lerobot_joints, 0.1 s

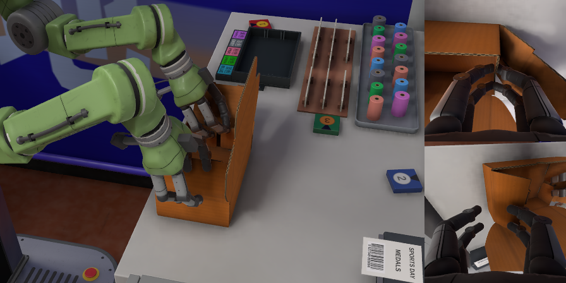R joints 0 -17 59 79 151 131 54, 520 -119 113, 28 31 -91, 2 94 33, 43, tips 18 -31 146, 18 28 146, -18 31 147, -18 -31 147. L joints -17 -29 57 83 22 -99 -43, 517 105 55, 50 1 -87, -1 100 0, 0, tips 18 5 145, 18 -7 145, -18 -7 146, -18 2 142. Torso joints 689. Base. Camera 723 -829 805, -18 75 -63, 97 22 -1
{"right_j1.pos": 0.0, "right_j2.pos": -16.6, "right_j3.pos": 59.0, "right_j4.pos": 79.0, "right_j5.pos": 151.4, "right_j6.pos": 130.6, "right_j7.pos": 53.9, "right_grip.pos": 34, "right_thumb_x.pos": 18.5, "right_thumb_y.pos": -31.2, "right_thumb_z.pos": 146.4, "right_index_x.pos": 18.4, "right_index_y.pos": 28.1, "right_index_z.pos": 146.1, "right_middle_x.pos": -18.4, "right_middle_y.pos": 30.6, "right_middle_z.pos": 146.7, "right_ring_x.pos": -18.4, "right_ring_y.pos": -30.8, "right_ring_z.pos": 146.8, "left_j1.pos": -16.8, "left_j2.pos": -29.3, "left_j3.pos": 57.2, "left_j4.pos": 83.2, "left_j5.pos": 21.7, "left_j6.pos": -99.2, "left_j7.pos": -43.3, "left_grip.pos": 0, "left_thumb_x.pos": 18.5, "left_thumb_y.pos": 5.1, "left_thumb_z.pos": 145.4, "left_index_x.pos": 18.4, "left_index_y.pos": -6.9, "left_index_z.pos": 145.4, "left_middle_x.pos": -18.4, "left_middle_y.pos": -6.6, "left_middle_z.pos": 145.7, "left_ring_x.pos": -18.4, "left_ring_y.pos": 1.9, "left_ring_z.pos": 142.1, "t1.pos": 688.9, "forward.pos": 0.0, "left.pos": 0.0, "turn_left.pos": 0.0}

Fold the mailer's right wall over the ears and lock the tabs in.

{"right_j1.pos": -6.4, "right_j2.pos": -20.0, "right_j3.pos": 55.1, "right_j4.pos": 87.2, "right_j5.pos": 150.3, "right_j6.pos": 118.8, "right_j7.pos": 64.0, "right_grip.pos": 37, "right_thumb_x.pos": 18.5, "right_thumb_y.pos": -31.2, "right_thumb_z.pos": 146.4, "right_index_x.pos": 18.4, "right_index_y.pos": 31.2, "right_index_z.pos": 146.7, "right_middle_x.pos": -18.4, "right_middle_y.pos": 31.5, "right_middle_z.pos": 146.6, "right_ring_x.pos": -18.4, "right_ring_y.pos": -31.4, "right_ring_z.pos": 146.8, "left_j1.pos": -16.6, "left_j2.pos": -28.8, "left_j3.pos": 56.6, "left_j4.pos": 82.4, "left_j5.pos": 21.7, "left_j6.pos": -98.7, "left_j7.pos": -43.5, "left_grip.pos": 0, "left_thumb_x.pos": 18.8, "left_thumb_y.pos": -23.1, "left_thumb_z.pos": 126.0, "left_index_x.pos": 17.4, "left_index_y.pos": 32.5, "left_index_z.pos": 116.0, "left_middle_x.pos": -18.4, "left_middle_y.pos": 33.9, "left_middle_z.pos": 115.0, "left_ring_x.pos": -18.4, "left_ring_y.pos": -32.3, "left_ring_z.pos": 116.7, "t1.pos": 688.5, "forward.pos": -0.1, "left.pos": 0.0, "turn_left.pos": 0.0}
